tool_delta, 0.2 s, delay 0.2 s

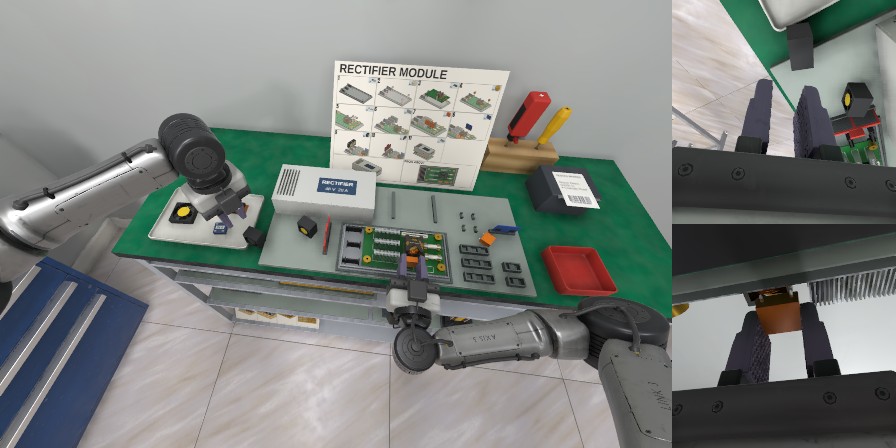R 163 518 238, 14 0 99, -99 -1 14, 28. L -213 434 308, 0 100 0, 71 0 71, 21. Camera 584, 0 84 55, 100 0 0

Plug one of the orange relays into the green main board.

R502499501500500499472 L500501500500500500500
